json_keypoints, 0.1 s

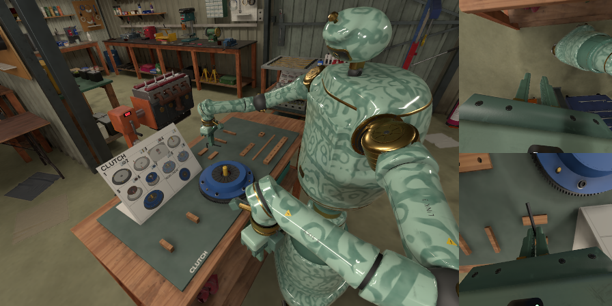R 539 -333 106, 1 -1 -100, 45 89 0, 5. L 347 349 208, 0 0 -100, -79 -62 0, 21. Base. Camera 399 642 750, 4 -80 -59, -100 0 -7
{"right": {"points": [538.3, -332.5, 225.9, 533.6, -344.3, 105.9, 544.8, -322.2, 105.9]}, "left": {"points": [346.4, 349.3, 328.0, 330.7, 336.5, 207.9, 363.1, 361.9, 208.1]}, "base": [0.0, 0.0, 0.000]}

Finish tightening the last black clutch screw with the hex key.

{"right": {"points": [524.3, -287.7, 238.4, 520.7, -297.0, 118.4, 528.2, -278.4, 118.4]}, "left": {"points": [346.3, 349.5, 328.0, 330.7, 336.7, 207.9, 363.0, 362.1, 208.0]}}
